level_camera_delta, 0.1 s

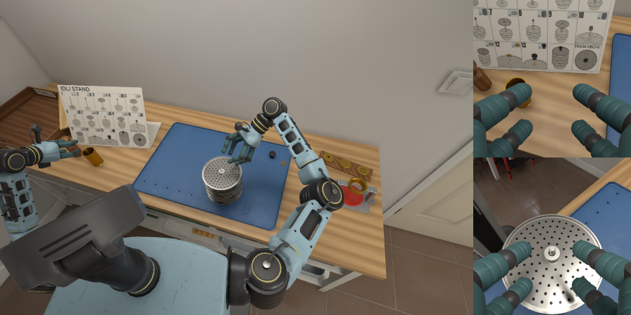R -43 642 486, -67 66 -34, -46 0 89, 34, tips 19 -25 131, 19 25 131, -19 26 131, -19 -26 131. L -641 621 531, 4 64 76, 100 0 -6, 34, tips 19 25 131, 19 -25 131, -19 -26 131, -19 26 131. Base. Camera 892, -3 80 60, 100 4 0

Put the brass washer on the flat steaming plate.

R502497501500500500501i500500500m500500500r500499500 L500500500500500500501t500500500i500500500m500500500r500501500 B500500500
